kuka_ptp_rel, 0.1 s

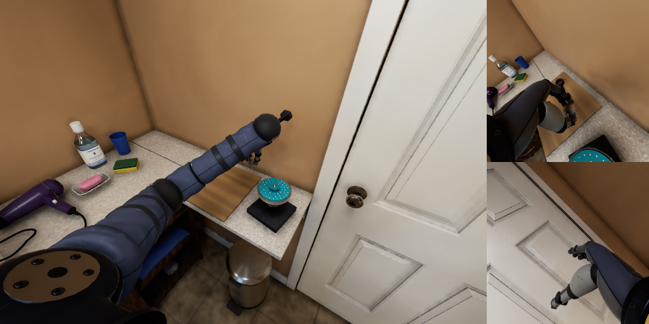R joints 30 33 15 137 4 -78 101, 519 -398 473, 98 22 2, 21 -96 18, 96, tips 15 -12 123, 21 106 124, 4 106 125, -13 107 122, -28 104 102. L joints 53 35 -37 93 15 -114 96, 621 334 165, 21 -5 -98, -27 -96 0, 21, tips 15 -29 124, 23 -65 125, 6 -66 125, -10 -43 56, -22 -42 51. Torso joints 722. Base. Head 33 38. Camera 123 46 597, 66 43 -61, 55 -84 0

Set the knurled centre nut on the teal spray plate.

R: PTP_REL {A1 -0.03, A2 0.05, A3 0.16, A4 -0.10, A5 0.16, A6 0.08, A7 -0.03}
L: PTP_REL {A1 5.51, A2 1.70, A3 -8.83, A4 0.70, A5 6.85, A6 -0.26, A7 7.87}
L: GRIP(6.5)
